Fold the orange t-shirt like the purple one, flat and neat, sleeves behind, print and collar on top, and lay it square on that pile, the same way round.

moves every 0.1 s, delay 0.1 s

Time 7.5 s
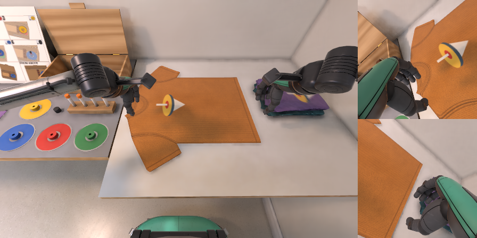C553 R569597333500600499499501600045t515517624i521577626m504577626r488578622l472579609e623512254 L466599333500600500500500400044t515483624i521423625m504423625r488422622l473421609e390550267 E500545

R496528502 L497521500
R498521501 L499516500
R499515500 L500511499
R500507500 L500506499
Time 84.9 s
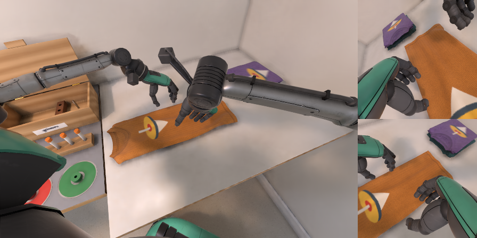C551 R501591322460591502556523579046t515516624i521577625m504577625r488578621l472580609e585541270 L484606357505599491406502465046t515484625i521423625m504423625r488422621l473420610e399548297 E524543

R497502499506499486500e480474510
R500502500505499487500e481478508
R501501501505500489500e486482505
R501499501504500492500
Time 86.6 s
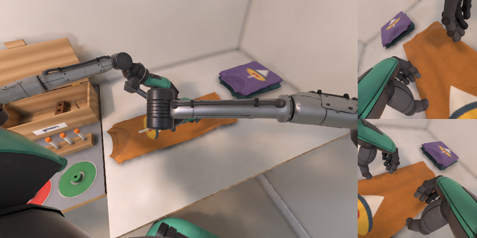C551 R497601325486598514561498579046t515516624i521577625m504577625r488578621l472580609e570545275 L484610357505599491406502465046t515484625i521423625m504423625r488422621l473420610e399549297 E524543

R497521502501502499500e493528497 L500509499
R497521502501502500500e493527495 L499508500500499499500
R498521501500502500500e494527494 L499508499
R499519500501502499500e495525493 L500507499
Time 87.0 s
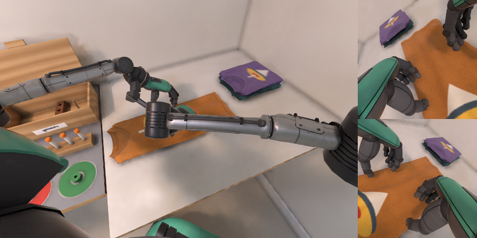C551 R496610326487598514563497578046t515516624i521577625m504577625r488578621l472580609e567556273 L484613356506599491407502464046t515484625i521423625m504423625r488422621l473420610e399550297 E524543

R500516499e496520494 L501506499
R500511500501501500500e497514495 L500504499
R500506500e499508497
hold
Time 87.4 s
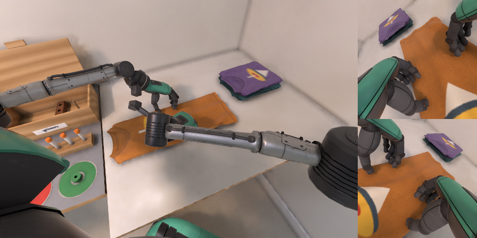C551 R496616326488598515564496576046t515516624i521577625m504577625r488578621l472580609e566562271 L484616356506599491407503464046t515484625i521423625m504423625r488422621l473420610e399551297 E524543

hold
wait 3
R500501500 L500501500
R500502500 L501503500
R499503500 L501504499
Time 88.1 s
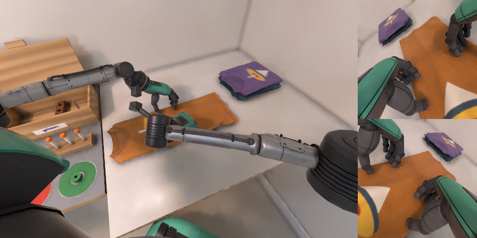C551 R496616326488598516564496576046t515516624i521577625m504577625r488578621l472580609e566562271 L484616356506599491407503464046t515484625i521423625m504423625r488422621l473420610e400551297 E524543

R499504500 L500504499
R500504500 L500503500
R500503500 L500503500
R500503501 L501504500
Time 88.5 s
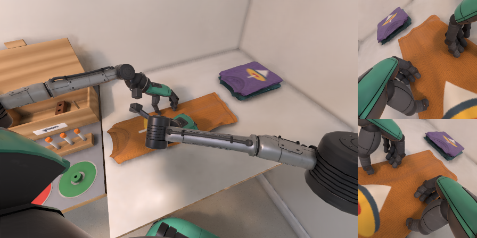C551 R496618326488598516564496576046t515516624i521577625m504577625r488578621l472580609e565563271 L484618356506599491407503464046t515484625i521423625m504423625r488422621l473420610e400551297 E524543

R499504501 L500504499
R499504500 L500504499
R499504500 L500504499
hold
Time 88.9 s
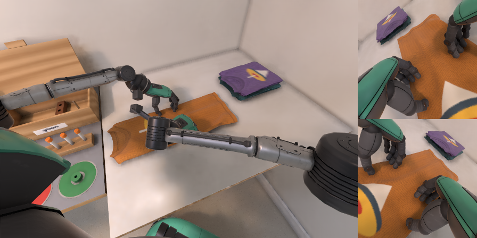C551 R495619327488598516564495576046t515516624i521577625m504577625r488578621l472580609e565564271 L485619356506599491407503464046t515484624i521423625m504423625r488422621l473420610e400552297 E524543

hold
Rm500500501r500499500 Lm501500501
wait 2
Rt500501500l500498500 Lt501499500i500501500m500501500r500501500l500499500
Rt500505500i500495500m500496500r500495500l500494500 Lt501495500i500504500m500505500r500505500l500503500
hold
Rt500505500m500496500l500494500 L500504500t500495500i500505500m500505500r500505500
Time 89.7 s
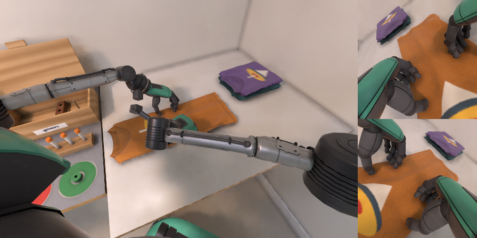C551 R495619327488598516564495576042t515518624i521575625m504576625r488576621l472576609e564564271 L485619356506599491407503464043t515483624i521425625m504426625r488425621l473421610e400552297 E524543

Rt500504500i500496500m500496501r500495500l500495500 Lt500495500i500504500m500505500r500505500l500503500
Rt500504500i500496500m500496501l500495500 Li500504500m500505500
Rt500504500i500496500m500496501r500495500l500495500 Lt500495500i500504500m500505500r500504500l500503500
Rt499505500i500496500m500495500r500495500l500495500 Lt500495500i500504500m500505500r500504500l500503500
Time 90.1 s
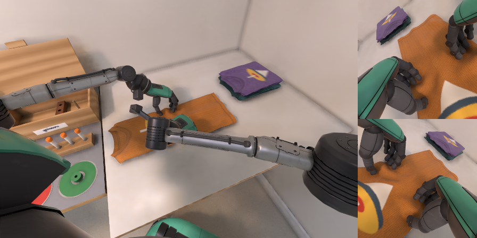C551 R495619327488598516564495576033t516522625i521569625m504571625r488571621l472570609e564564271 L485619356506599491407503464034t515480625i521430625m504431625r488430621l473425610e400552298 E524543

R500504500t499505500i500496500m500495500l500495500 Lt500495500i500504500m500505500r500504500l500503500
Rt499505499i500496500m500496500r500495500l500495500 Lt500494500i500504500m500505500r500504500l500503500
Rt500506499i500496500m500496500r500496500l500495500 Lt500494500i500504500m500505500r500504500l500504500
Rt500505500i500496500m500496501r500496500l500495500 Lt500494499i500504500m499505500r500504500l500505500
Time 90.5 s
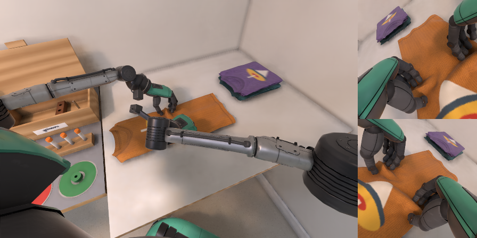C551 R495619327488598516564495577023t515527624i521565625m504566624r488566621l472564609e564564271 L485619356506599491407503464025t515476625i521435625m505437625r488435621l473428610e400552298 E524543

Ri500496500r500496500l500495500 Lt500493499i500504500m499505500r500504500l500505500
Rt500503500i500495500m500497501r500496500l500495500 Li500504500m500505500r500504500l500506500
Rt500505500i500495500m500496501r500496500l501495500 Li500504500m500505500r500504500l500506500
Ri500495500r500496500l501495500 Lt500496500i500504500m500505500r500504500l500506500
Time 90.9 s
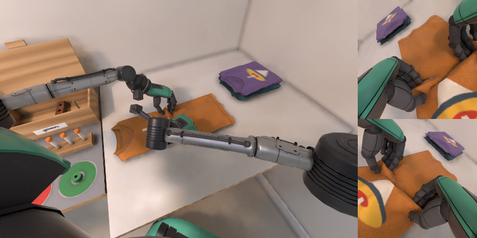C551 R495619327488598516564495576015t515531624i521560625m504562625r488561621l472558609e564563271 L485619356506599491407503464015t515471624i521440625m504442625r488440621l473435610e400552297 E524543

Rt500505500i500495500m500496501r500496500l500495500 Lt500496500i500504500m500505500r500504500l500506500
Rt499506500i500495500m500496501r500496500l500495500 Lt500495500i500504500m500505500r500505500l500506500
Rt499506500i500494500m500496501r500496500l500495500 Lt499494500i500505500m500505500r500505500l500506499
Rt499507499i500493499m500501500r500496500 Lt499493500i500505500m500505500r500505500l500506499
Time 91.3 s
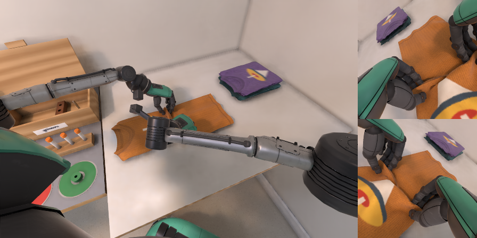C551 R495619327488598516564495576007t515534625i521556626m504557625r488557621l472551609e564563271 L485619356507599491407503464009t516469625i521444625m504447625r488445622l472443610e400552298 E524543

Rt500508499i500492498r500496500 Lt500498500i499506500m501500500r500505500l500506500
R500504500t500510497i500494498m500499500r500493500l500501500 Li499506499m500499499r500505500l500505500
Rt501516495i499491497m500496500l500501500 Li500507498l500504500
Rt501523491i498488495m500494499 Lt500488497i500505498m500504499
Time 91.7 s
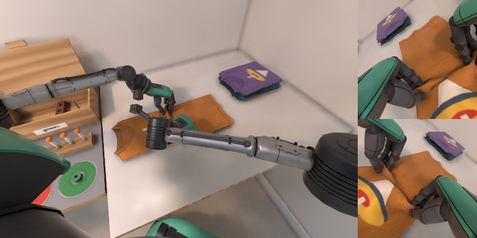C551 R495618327488598516564495576004t516536626i522554627m504556625r488552622l472549609e565563271 L485619356507599491407503464007t516469625i521448626m504447625r488451622l472450609e400552298 E524543

Rt501523491i498487495 Lt501481495i499508497m500506499r500501500
Rr500498500 Lt502475492i498511496m501507498
Li498511495
Li499512495m501507497
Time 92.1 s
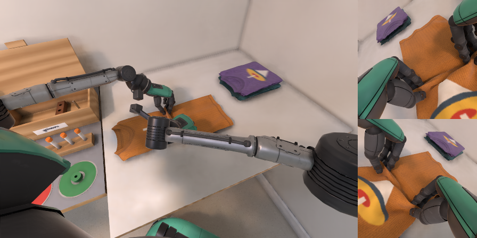C551 R495618327488598516564495576002t515538625i521554627m504555625r488549622l472550609e565563271 L485619356507599491407503464004t516467625i521447626m504448626r488453622l472451609e400552298 E524543

R500505500 Lt502476492
hold
R500504499
hold
L499504500
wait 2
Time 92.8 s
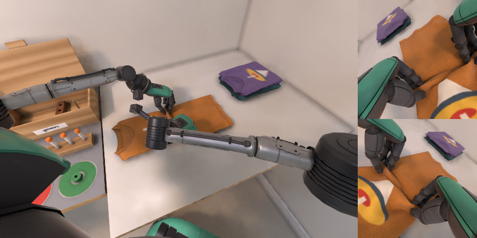C551 R495618327488598516564495576002t515538625i521554627m504555625r488548622l472550609e565563271 L485619356507599491407503464004t516466625i521447626m504448626r488453622l472451609e400552297 E524543

hold
hold
R500505500
hold
R500504500
Li498513495
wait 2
R500501500 L499501500
R500496499499500501500e501505497 L499497500
R501490500e502508496 L499491500
R501485500499500501500 L499484501500499501500
